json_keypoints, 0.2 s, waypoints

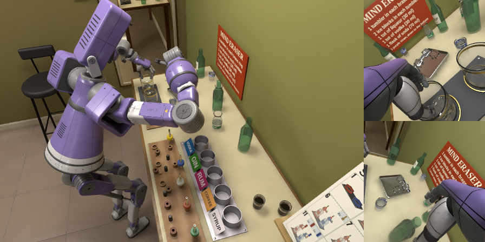R 429 -200 270, 1 0 -100, 94 33 1, 96, tips 15 -12 123, 21 106 124, 4 107 125, -13 107 122. L 468 173 122, 0 0 -100, -76 65 0, 40, tips 15 -19 125, 24 -74 125, 7 -74 126, -10 -41 65. Base. Camera -255 -922 956, 49 54 -69, 71 -70 -4
{"right": {"points": [428.7, -199.6, 390.2, 374.7, -219.0, 269.9, 484.1, -180.3, 270.5], "thumb": [14.9, -11.9, 123.0], "index": [21.4, 106.1, 124.1], "middle": [3.7, 106.8, 125.2], "ring": [-13.0, 107.3, 121.7]}, "left": {"points": [468.6, 173.6, 242.5, 445.3, 192.7, 122.5, 491.1, 153.4, 122.5], "thumb": [14.9, -19.1, 124.6], "index": [23.6, -74.3, 125.4], "middle": [6.6, -74.4, 125.5], "ring": [-10.0, -40.6, 64.8]}, "base": [0.0, 0.0, 0.000]}

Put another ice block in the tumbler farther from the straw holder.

{"right": {"thumb": [15.3, -11.7, 123.7], "index": [21.4, 106.1, 124.2], "middle": [3.8, 106.7, 124.8], "ring": [-12.9, 107.3, 121.7]}, "left": {"points": [468.7, 173.5, 242.5, 445.4, 192.6, 122.5, 491.1, 153.3, 122.5], "thumb": [15.0, -18.9, 124.6], "index": [23.6, -74.4, 125.3], "middle": [6.6, -75.0, 125.6], "ring": [-10.0, -40.6, 64.9]}}
